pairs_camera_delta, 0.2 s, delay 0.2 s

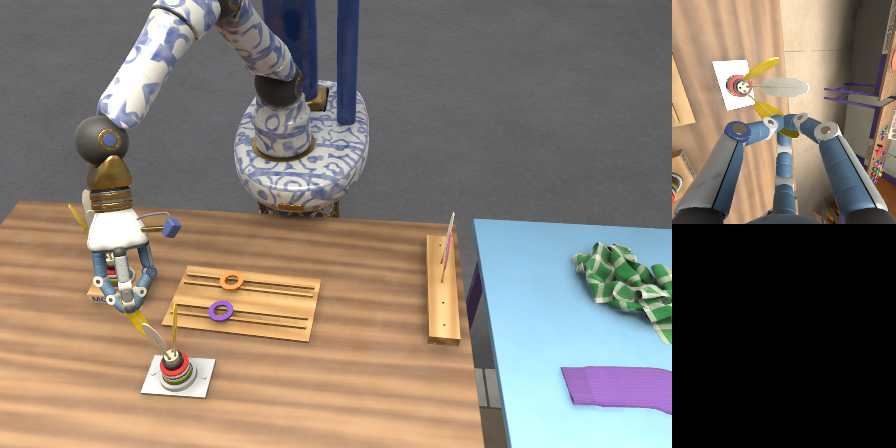R -323 124 825, 9 98 18, -63 20 -75, 0, tips 0 -7 146, 6 3 146, -7 5 147. Base. Camera 885, 1 -72 -69

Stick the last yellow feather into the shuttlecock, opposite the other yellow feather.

position x=+1 y=+4 z=+4 thumb thumb_x=+0 thumb_y=+10 thumb_z=-5 index index_x=-13 index_y=-7 index_z=-8 middle middle_x=+13 middle_y=-8 middle_z=-9 | base forward=+0 left=+0 turn_left=+0.0
